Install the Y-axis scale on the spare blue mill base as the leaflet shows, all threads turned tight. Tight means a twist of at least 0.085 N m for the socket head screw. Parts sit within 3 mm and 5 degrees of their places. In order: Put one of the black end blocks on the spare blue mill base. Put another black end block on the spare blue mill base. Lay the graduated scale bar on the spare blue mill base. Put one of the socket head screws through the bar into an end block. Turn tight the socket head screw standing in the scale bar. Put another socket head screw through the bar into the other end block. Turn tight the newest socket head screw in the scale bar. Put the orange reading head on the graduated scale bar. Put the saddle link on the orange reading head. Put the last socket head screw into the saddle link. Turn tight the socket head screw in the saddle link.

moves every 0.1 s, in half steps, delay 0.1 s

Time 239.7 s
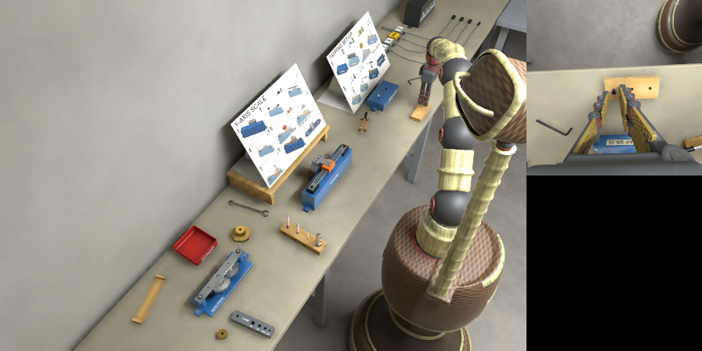C549 R661855669500600500442500418020e646747572

hold
hold
hold
hold
hold
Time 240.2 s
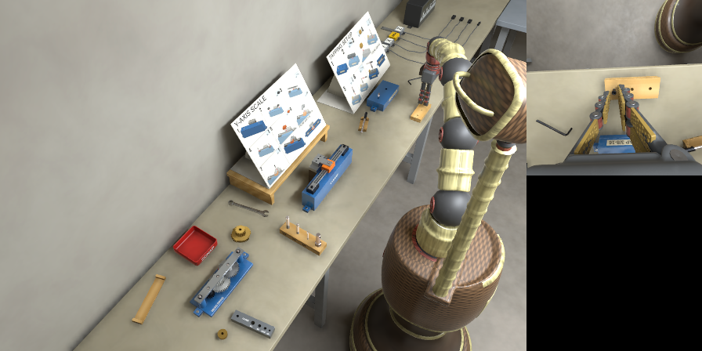C549 R661855669500600500442500418013e646747572

hold
hold
hold
hold
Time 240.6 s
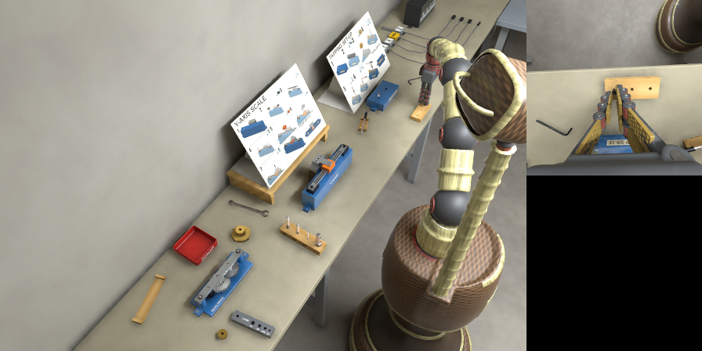C549 R661855669500600500442500418008e646747572

R500492496
R500474496
R500454498
R500444498
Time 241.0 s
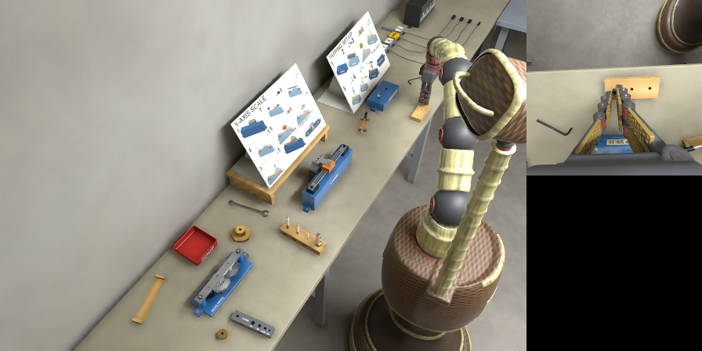C549 R661854669500600500442500418007e646746572

R500450496
R500470496
hold
hold
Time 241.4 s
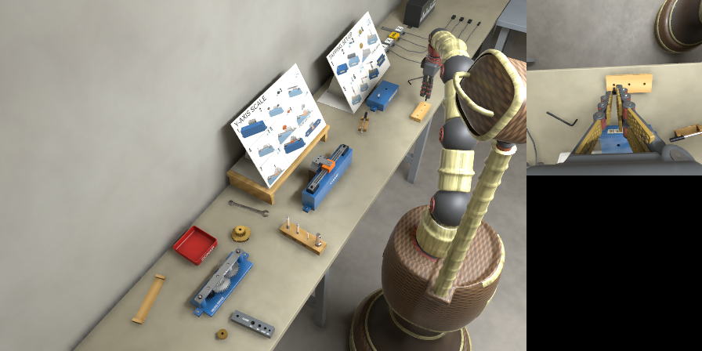C549 R661845669500600500442500418007e646742570

hold
hold
hold
hold
R500496496
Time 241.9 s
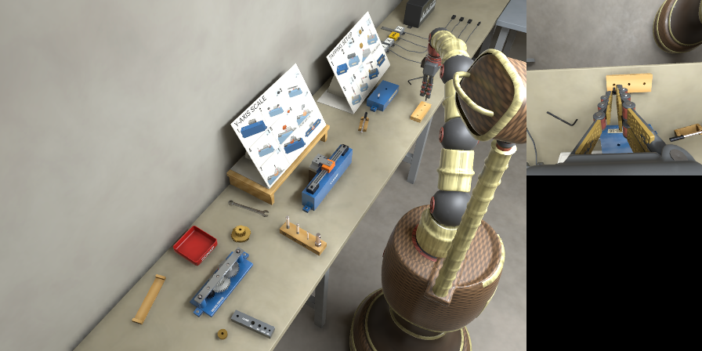C549 R661845669500600500442500418007e646743570

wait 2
R497472494508496499500
R493446489516490498500
R482412482524480496500
R469402471529472495500
